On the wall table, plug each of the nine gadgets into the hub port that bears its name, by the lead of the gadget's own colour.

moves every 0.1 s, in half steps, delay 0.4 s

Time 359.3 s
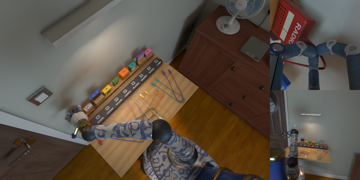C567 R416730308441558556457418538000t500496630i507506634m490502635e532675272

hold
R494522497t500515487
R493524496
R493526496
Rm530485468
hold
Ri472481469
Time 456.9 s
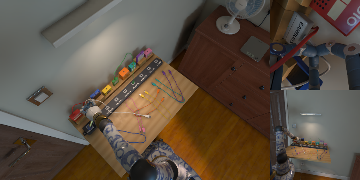C567 R430744322439552560458415531000t500495631i506506634m490503635e513666233

hold
hold
R500502500
R500496500
R500496500
R500496500
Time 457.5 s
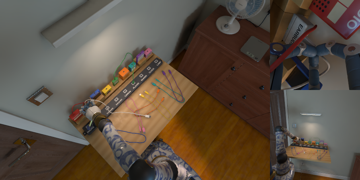C567 R430745322439553560458415532000t500495631i506506634m490503635e512667233

hold
hold
hold
R500502500i473482469m529486468
Rt500508491i481487479m521491478
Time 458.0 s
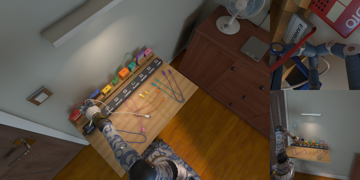C567 R430744322440553560457415532000t500494631i505505634m490502635e512666233

R500502500t500492499i501499493m502502492
R503498497t500480502i517508498m487511497
R518482487t500477504i520511500m484513499
R538460475500500497500t500478504i519511502m483513501
R553442468497500489500t500486501i509505501m490507501
R564436462494500480500t500488500m495504500
R568430457491498475500t500496499i499500500m500500501e631472522
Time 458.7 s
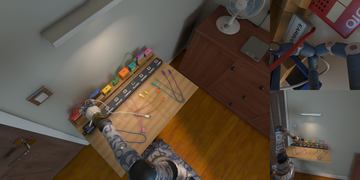C567 R430744322440553560457415532014t500483631i512507630m487507631e514665232

R571432463489498468500t500505499m502498500e658484584
R581426473488502463500t500507499
R594414477488502461500t500506500
R598416467485498455500t500503500
R605424468480496451500
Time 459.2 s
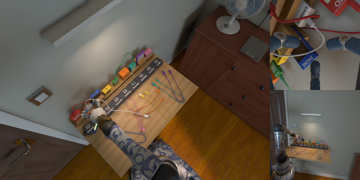C567 R445729312447564556445424535047t500465633i525514632m474516632e544658237

R610434469479494450500e522508515
R615448475476494450500
R621464477475492448500
R624492489472492448500
R620522499471492450500
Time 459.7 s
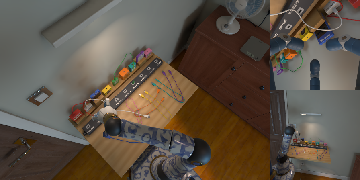C567 R470709304474585545421454542040t500472633i524514632m475514632e565663253

R608558512469492451500
R590586519468492453500
R569606527469494457500
R552616530469494460500
R538622533470494465500e461530579
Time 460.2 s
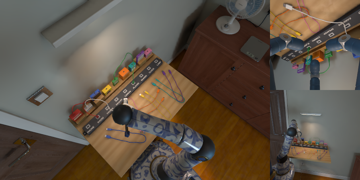C567 R502707300511597522408501540040t500472633i524514632m476514632e569665257

R526622533471494470500e468550603
R518616531477494475500e473560604
R509604525483496481500e466552579
R505580518488498489500e468532545
R502554510494498494500
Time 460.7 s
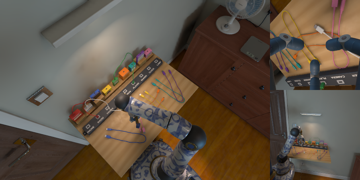C567 R518736307544590497414543528040t500472633i524514632m476514632e561671274

R502526504
R500508503500500500500
hold
hold
hold
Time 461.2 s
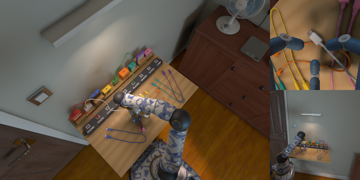C567 R521757311556582487420557519040t500472633i524514632m476514632e555679286

hold
R527504489502502510500
R556508479505504518500
R573508476508504524500
R565510479506504522500
R541518486503502514500e544488462
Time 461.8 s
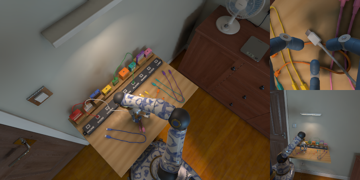C567 R521758312555582487420557519040t500472633i524514632m476514632e557678285

R513526495
R483520506
R468508508
R461500509
R459500511m500501501
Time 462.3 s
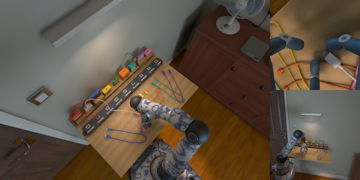C567 R535762307541591490412542523040t500472633i524514632m476514632e570672272

R456500511
R458500509
R459500511m501502501
R462498511
R480484506e493506507
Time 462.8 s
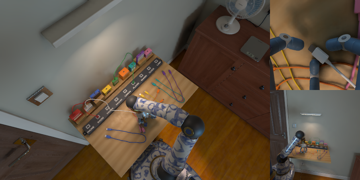C567 R527764309541591490412542523040t500472633i524514632m475513632e566675278

R500470500499500499500m500502500
R507470501497500492500
R500480506495500485500m499500499
R497492506497500486500
Rm500499500
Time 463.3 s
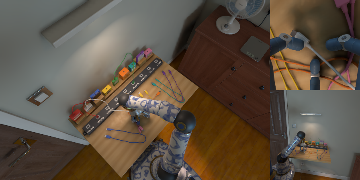C567 R518763311541591490412542523040t500472633i524514632m476514633e560677283

Rm500499500
hold
R504502498
R521504492500500506500
R541508486502500510500
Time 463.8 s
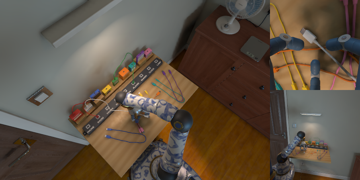C567 R519758312548587487416550522040t500472633i524514632m476515633e557678284

R552508480503500511500
R548510482503500511500e547478456
R532520489e532494481
R510528498e513506507
R483520506
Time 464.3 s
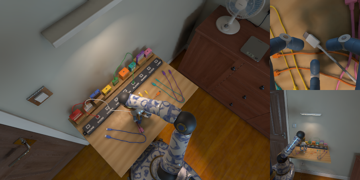C567 R524760310544589488414546523040t500472633i524514632m476514633e563674277

R466508509
R458502509
R458500509
R458500509i501501501m500502501
R459500511m500503501
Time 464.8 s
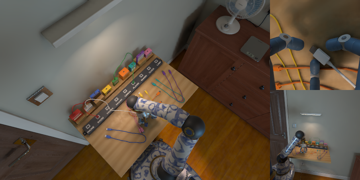C567 R527764309541591489412542523039t500472633i524514632m476513632e565675278

R458500512
R462498511e478518523
R479484505
R503470500m500503500
R525470497497500492500m500501500
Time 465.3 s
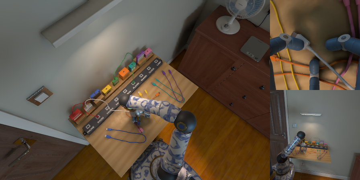C567 R517764312541590489413543523039t500472633i524514632m476513632e558678285

R538482498495500485500m500499500
R527492501497500486500
hold
R501500499
hold
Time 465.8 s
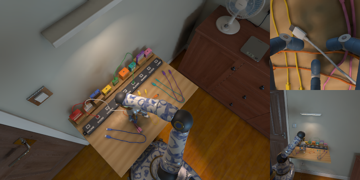C567 R516759312544589488414546523040t500472633i524514633m476516633e557678284

R504500498t500503500i497498500m502498500
R517506494500498500500t500505500i495497500m504497500
R529512489t500505500m504497500
R524516492500498500500t500504500i495497500m505497500
R511518497t500503500i495497500m505497500
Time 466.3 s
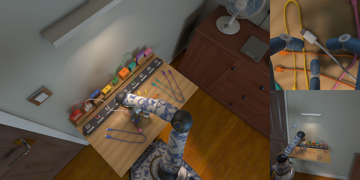C567 R519759312548587487416550522040t500472633i524514633m476514633e556678284

R501518499t500503500i495497500m505498500e505510513
R500516500t500503500i495497500m505497500
R499514501t500503500i495497500m505497500
R497512500t500504500i495497500m505497500
R497510500t500504500i495497500m505498500
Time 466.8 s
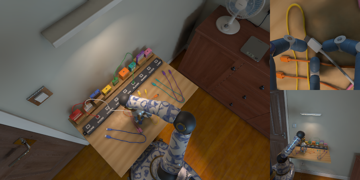C567 R523762310548587488416550521025t500478633i518510633m482510633e559677283

R497510500t500504500i495498500m505499500
R497508500t500505500i495499500m505500500
R497510500i499502500m501503500
R497510500t500505500
R496512502
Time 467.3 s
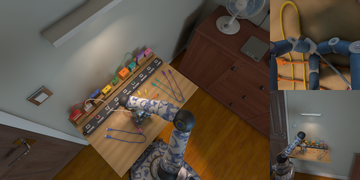C567 R523765311548587488416550521013t500483633i512505632m487505632e559678284

Ri500502500
hold
Rt500504500
R499510501t500504501
R497502500
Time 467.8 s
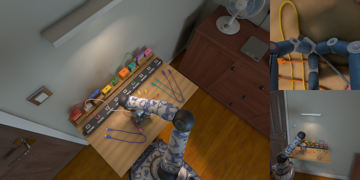C567 R522765311549586488416550521010t500485633i510504632m488504632e558679285

R497492500t500503499i495498497m506500498
R500478500t500510493i484491488m516493489
R500464500t500516486i476487477m524488478
R500456500t500517486i477488477m522488477
R500456500t500501503i499500503m501501503
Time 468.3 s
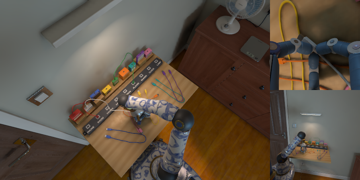C567 R522764311549587488416550521008t500488633i510506632m488505632e558679285

R500472500t500501503m502500503
R500490500t500502503i498500503
Rt500505500m503499500
Rt500509494i489494491m511494491
Ri490494491m511494491
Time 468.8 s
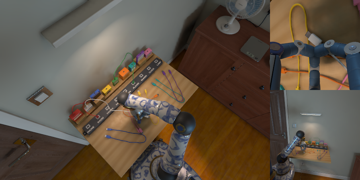C567 R522755311548587488416550521000t500492631i506502631m494503631e558675280

R496502502t500500496i497498495m504497494e499508510
R489504503t500488499i509505499m492504498
R485510505t500480500i518511500m482510500
R486516503t500482501i518511501
R490516502m488508501
R493512502
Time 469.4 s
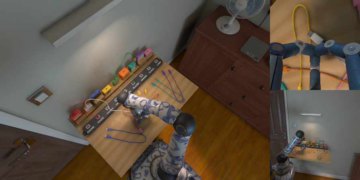C567 R521755311548587488416550521000t500493633i506503632m494503633e558675280

R497506500
hold
hold
hold
R524504490486498509500
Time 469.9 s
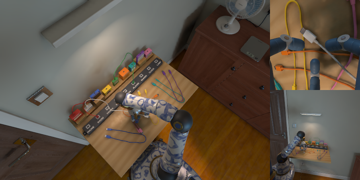C567 R518758312549587488416550521038t500473633i524514632m477514632e556678284

R545510479473498513500
R538520484479498510500
R511526497e517516514
R493518513e499518521
R488506524e491518521
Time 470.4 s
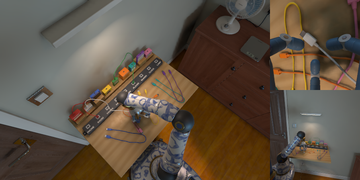C567 R523759309544588480413547516040t500472633i524514632m476514632e561678283

R484500531e486518523
R482500533m498501501
R485498530
R489494523
R497480506m498502502
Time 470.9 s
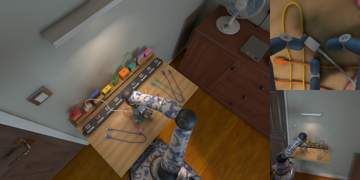C567 R523763312543587477413546514039t500472633i524514632m477513632e562681286

R504470487503500500500m499501501
R498478470515500493500
R488494463524500487500
R487500473518500490500
R494500492508500497500
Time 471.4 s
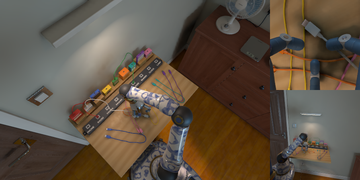C567 R520760317543587477413546514040t500472633i524514632m475514633e559684290

Rm501499499
hold
R503500500t500503500i498499501m503498500
R518506498499502499500t500505500i496498500m504497500
R531514494499504499500m504498500e521500498
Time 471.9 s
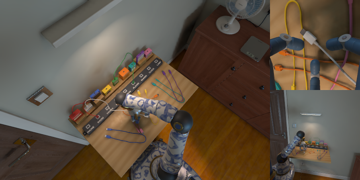C567 R519758311548587489416550520040t500472633i524514632m475514633e556677283

R527518495t500504500i496497500m505497500
R513518498t500503500i496497500m505498500
R501516499t500503500i496498500m504498500
R497514500t500503500i496498500m505497500
R499514501t500503500i496498500m505497500
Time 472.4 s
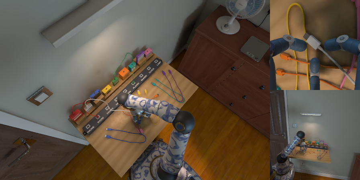C567 R523761311549587487416550521031t500477633i521512632m480512633e559677283

R499514501t500504500i496498500
R497510500t500504500i496497500m505498500
R499510499t500504500i496498500m505499500
R499510499t500505500i496498501m506500500
R499510499t500505500i496499501m506500500
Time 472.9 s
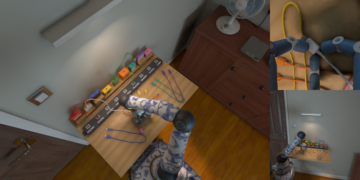C567 R523764311549587488416550521019t500482633i515508632m485507633e559678284

R499510499i495499500m502503499
R499512499t500505500i499501500m502503499
R497512500
R497512500
hold
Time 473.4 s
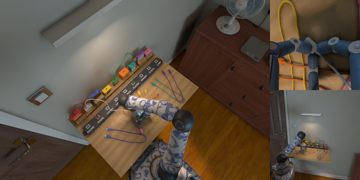C567 R522765311549587488416550522011t500486633i512505633m486504634e558678285

hold
R497504500
R497492500
R499478499t500505499i500501500
R500464500t500505500
R500456500t500505500e505490486
R500458500t500505500
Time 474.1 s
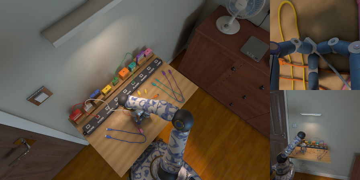C567 R522764311549586488416550522010t500487633i511506633m487504632e558679285

R500472500t500505500
Rt500501499i499499499m501500499
Rt500507494i488493492m511494493
Rt500514487i479488482m520488483
Rt500516485i478487478m522487479
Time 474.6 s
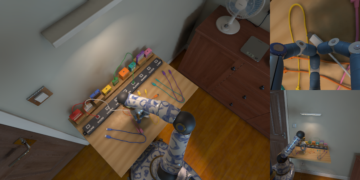C567 R522755311548587488416550521004t500496633i511507633m488507632e558676281

R496502502t500507492i487492487m512492488
R489506503t500488500i504501498m496502498
R486512503500502500500t500476502i517509502m484509502
R486516503t500475503i518511503m482511503
R490514502m485509504
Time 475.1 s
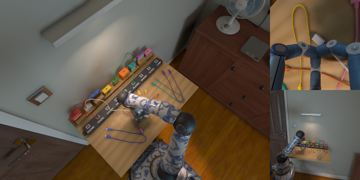C567 R521755311549586487416550521000t500498631i507505630m493505630e558676281

R496512502i507504501
R500506500501500501500
R500502500m499500500
Rt500501500i500499500m501499500
Rm501499500
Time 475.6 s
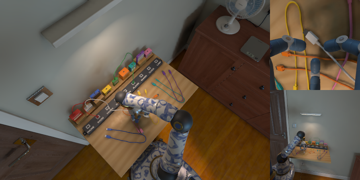C567 R518758312549586487416550522039t500472633i524514632m476514632e556678284

R503500500499500499500t500504500i498499500m502498500
R515506495496502490500t500505500i496498500m504497500
R528512494494506483500t500505500i496498500
R524516495497504486500t500504500i496498500m504498500
R511518497t500503500i496498500m504498500
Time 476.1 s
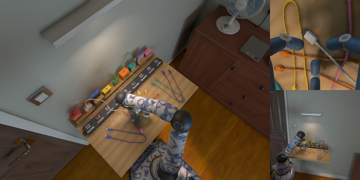C567 R519758312548587487416550522040t500472633i525514632m476514632e556678284

R501518499t500503500i496498500m504498500
R499516501t500503500i496498500m504498500
R499514501t500503500i496497500m504498500
R497512500t500504500i496497500m504498500
R497512500i496497500m504499500
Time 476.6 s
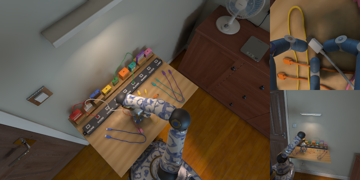C567 R523762311555582484421558523027t500479633i519511632m481511632e555680286

R499512499t500504499i496498500m505500500
R499510499t500504499i495500500m505500500
Rt500504500i495500501m506501501
R500510500t500504501i495501501
R497510500t500504500i495500500m506501500
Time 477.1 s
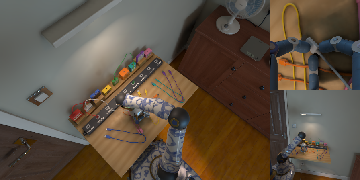C567 R522764311555582484421557523016t500484633i515505632m484505632e554681287

Rt500499500i497502500m507501500
Rt500504498i494500497m507501497
R501510499t500504497i493500496
R501510499e506508508
hold
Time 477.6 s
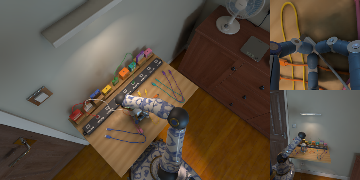C567 R522765311555582484421557523010t500487633i512503633m486502633e553681288

Ri495501498
hold
R499506501
R496506502
hold
